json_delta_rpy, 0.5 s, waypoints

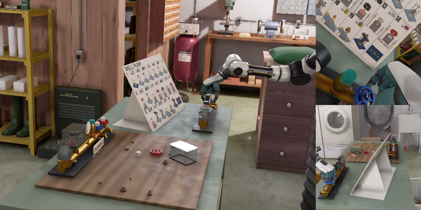R 474 -542 949, 0 0 -100, 92 -40 0, 24, tips 16 19 124, 15 72 125, 7 45 63, -10 43 56, -22 42 51. Base. Camera 991 1379 1482, -13 -95 -28, -99 12 4

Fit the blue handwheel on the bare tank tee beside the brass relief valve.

{"arm": {"position": {"x": 0.5, "y": 0.1, "z": 6.2}, "grip": 0.35, "thumb": {"thumb_x": -0.3, "thumb_y": -7.5, "thumb_z": 0.2}, "index": {"index_x": -0.2, "index_y": 8.7, "index_z": 0.3}, "middle": {"middle_x": 0.0, "middle_y": -1.0, "middle_z": 3.0}, "ring": {"ring_x": 0.0, "ring_y": -1.0, "ring_z": 2.0}, "little": {"little_x": 0.0, "little_y": -1.0, "little_z": 1.0}}, "base": {"forward": -0.1, "left": 0.0, "turn_left": 0.0}}
